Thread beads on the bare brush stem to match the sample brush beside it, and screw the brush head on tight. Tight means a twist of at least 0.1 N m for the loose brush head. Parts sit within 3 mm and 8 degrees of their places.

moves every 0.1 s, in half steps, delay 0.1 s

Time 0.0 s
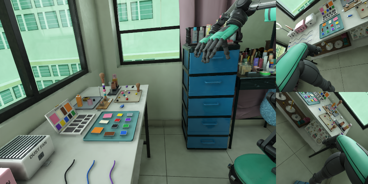C520 R612540530500600500402500479096t515488623i521606624m504606625r487607622l472604602e696435540 L584531429501600500598499521096t515512623i521394624m504394625r487393622l472396602e645484356

hold
E509506
E532522
E565546
E600570
E627589
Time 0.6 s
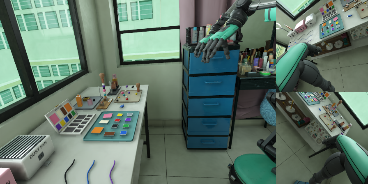C520 R612540530500600500402500479096t515488623i521606624m504606625r487607622l472604602e696435540 L584531429501600500598499521096t515512623i521394624m504394625r487393622l472396602e645484356

E642598
E641598
E626588
E597568
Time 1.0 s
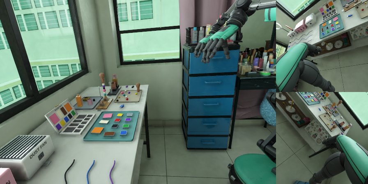C520 R612541530500600500402500479096t515488623i521606624m504606625r487607622l472604602e696435540 L584531429501600500598499521096t515512623i521394624m504394625r487393622l472396602e645484356

E560542
hold
hold
hold
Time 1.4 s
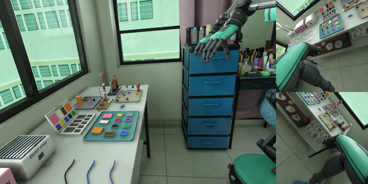C520 R612540530500600500402500479096t515488623i521606624m504606625r487607622l472604602e696435540 L584531429501600500598499521096t515512623i521394624m504394625r487393622l472396602e645484356

hold
hold
hold
L504500471
L506500438
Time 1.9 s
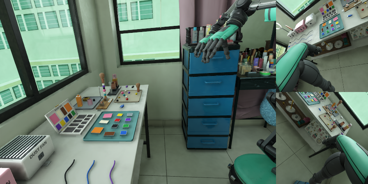C520 R612541530500600500402500479096t515488623i521606624m504606625r487607622l472604602e696435540 L584531428500600500598499521096t515512623i521394624m504394625r487393622l472396602e645484356

L508502406
L511502393
L511504385
L511502385
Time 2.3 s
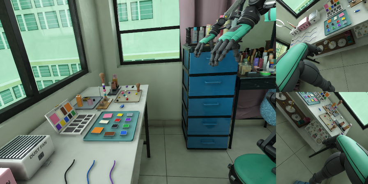C520 R612541529500600500402500479096t515488623i521606624m504606625r487607622l472604602e696436540 L586531409500600500598500521096t515512623i521394624m504394625r487393622l472396602e651484342

L513502386
L511502387
L513502386
L511502385
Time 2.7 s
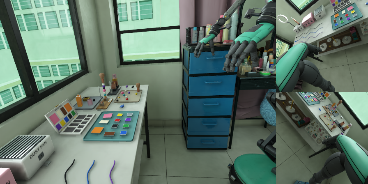C520 R612541530500600500402500479096t515488623i521606624m504606625r487607622l472604602e696436540 L589532383500600500598500521096t515512623i521394624m504394625r487393622l472396602e668485322

L511502385
L511504385
L513504386
L511502387
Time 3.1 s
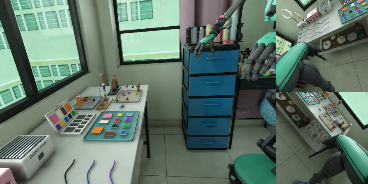C520 R612541530500600500402500479096t515488623i521606624m504606625r487607622l472604602e696436540 L591533363500600501598500521096t515512623i521394624m504394625r487393622l472396602e679485314

L510500399
L508500416498498501500
L505502452
L500500482
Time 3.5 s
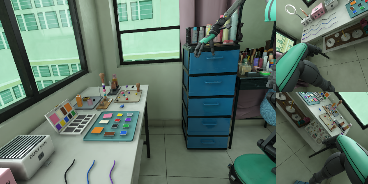C520 R612541529500600500402500479096t515488623i521606624m504606625r487607622l472604602e696436540 L593533343500600500598500522096t515512623i521394624m504394625r487393622l472396602e692486308

hold
hold
L501500502
hold
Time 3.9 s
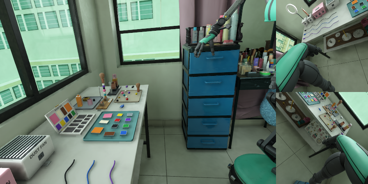C520 R612541530500600500402500479096t515488623i521606624m504606625r487607622l472604602e696435540 L592533342500600500598500522096t515512623i521394624m504394625r487393622l472396602e693486308

hold
R496500495497500503500
R488500492494502505500
R479500484489504509500
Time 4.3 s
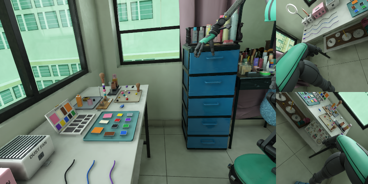C520 R612541529499600499402499479096t515488623i521606624m504606625r487607622l472604602e696436540 L593533342500600500598500522096t515512623i521394624m504394625r487393622l472396602e693486308

R471502477485506513500
R462502472480508516500
R454502466477510519500
R446500459474512522500
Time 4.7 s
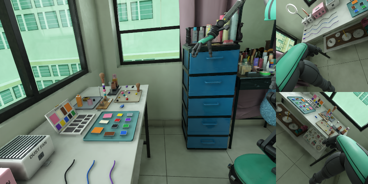C520 R605541524489599487402487484096t515488623i521606624m504606625r487607622l472604602e696442545 L593533342500600500598500522096t515512623i521394624m504394625r487393622l472396602e693486308

R441498453471514524500e485568538
R436498447469516523500e480578539
R433498441468518521500e472586536
R430498433467518517500e462590529
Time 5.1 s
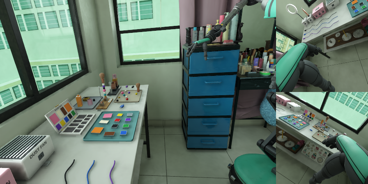C520 R592540513472591469404470499096t515488623i521606624m504606625r487607622l472604602e693455553 L593533343500600500598500522096t515512623i521394624m504394625r487393622l472396602e693486308

R428498425467518514500e451594522
R430498415468518511500e438594512
R434498404471516506500e431592505
R440498392474514500500
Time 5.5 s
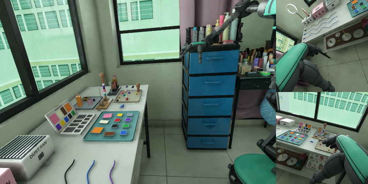C520 R577540497460579454409464518096t515488623i521606624m504606625r487607622l472604602e683473557 L593533343500600500598500522096t515512623i521394624m504394625r487393622l472396602e693486308

R448500377478510495500
R459500368484506490500e401568465
R473498357490500488500e397552453
R486492351496496485500e395536441
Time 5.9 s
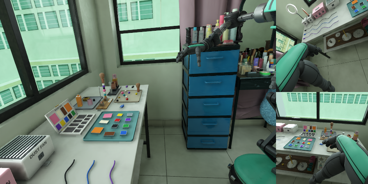C520 R567540472461574445408472528096t515488623i521606624m504606625r487607622l472604602e665490553 L593533343500600500598500522096t515512623i521394624m504394625r487393622l472396602e693486308

R504492347503490482500e396524430
R519490347510486481500e400512422
R534490353516482482500e405498412
R546488364522480482500e415484412
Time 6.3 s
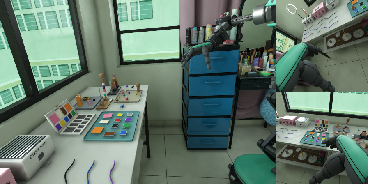C520 R568539440475580445403484520096t515488623i521606624m504606625r487607622l472604602e644495540 L593533342500600500598500522096t515512623i521394624m504394625r487393622l472396602e693486308

R556486379527478486500e426472410 L500498500
R565488393531476487500e436466410
R566488410534478491500e446460409
R567492427535478492500e457456413
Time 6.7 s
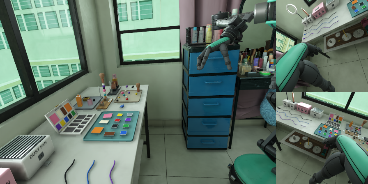C520 R581537417492591459400492502096t515488623i521606624m504606625r487607622l472604602e628491521 L592533342500600500598500522096t515512623i521394624m504394625r487393622l472396602e693486308

R564492442535480495500e468456420
R558494455533482496500e476460427
R553494467532484497500e484460436
R546496478527486498500e490464444
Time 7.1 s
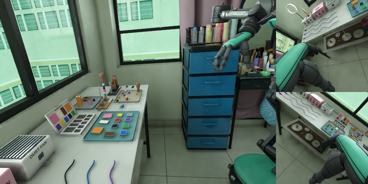C520 R594536406499598481401497488096t515488623i521606624m504606625r487607622l472604602e621482505 L593533342500600500598500522096t515512623i521394624m504394625r487393622l472396602e693486308

R537494482523488499500e494466455
R530498489520490499500e496476464
R521496494514494501500e498482473
R512498498508496501500
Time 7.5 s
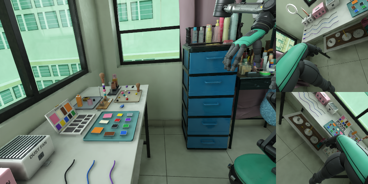C520 R601536404500600497402500479096t515488623i521606624m504606625r487607622l472604602e619475495 L593533342500600500598500522096t515512623i521394624m504394625r487393622l472396602e693486308

hold
hold
R500500500500500500500
B501500499
B504499497
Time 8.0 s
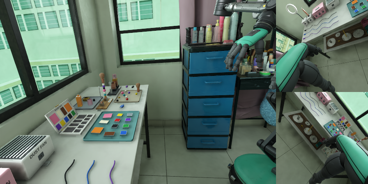C520 R602536404500600500402500478096t515488623i521606624m504606625r487607622l472604602e619474493 L593533343500600500598500522096t515512623i521394624m504394625r487393622l472396602e693486308

B507498494
B510498491
B513497487
B517497484
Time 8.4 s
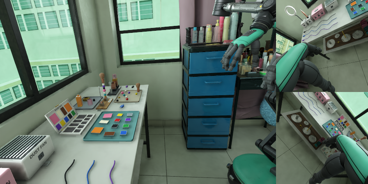C520 R598536406500600500402500480096t515488623i521606624m504606625r487607622l472604602e618474494 L588533345500600500598500520096t515512623i521394624m504394625r487393622l472396602e688486308

R500500500 B520496482
B522495480
B524494477
B527494474
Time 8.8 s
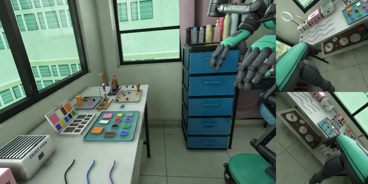C520 R589536411500600500401500485096t515488623i521606624m504606625r487607622l472604602e613474499 L575533351500600500599500515096t515512623i521394624m504394625r487393622l472396602e674486309

B530493472
B533492470
B535492468
B537492466
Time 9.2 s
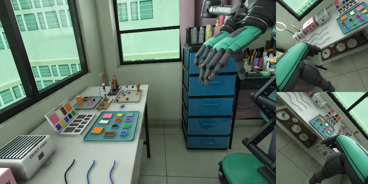C520 R575536422500600500400500493096t515488623i521606624m504606625r487607622l472604602e606474507 L556533363500600500600500507096t515512623i521394624m504394625r487393622l472396602e652486313

B538491465
B540490463
B541490461
B543490460
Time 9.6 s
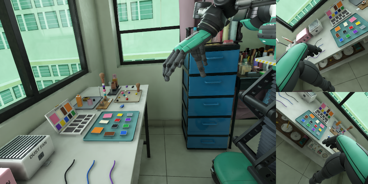C520 R558536436500600500400500504096t515488623i521606624m504606625r487607622l472604602e598474517 L533533380500600500600500496096t515512623i521394624m504394625r487393622l472396602e625486320

B544489460
B544489459
B544489458
B545489458
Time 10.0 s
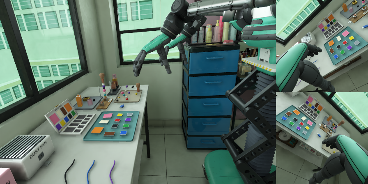C520 R541536455500600500401500515096t515488623i521606624m504606625r487607622l472604602e590474530 L510533402500600500599500485096t515512623i521394624m504394625r487393622l472396602e594486331

B546489458
B545489458
B544489459
B544489460
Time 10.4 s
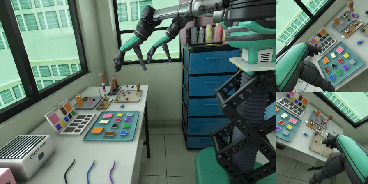C520 R525536476500600500404500527096t515488623i521606624m504606625r487607622l472604602e584474545 L488533427500600500596500473096t515512623i521394624m504394625r487393622l472396602e564486346

B543490460
B542490461
B540490462
B539491464
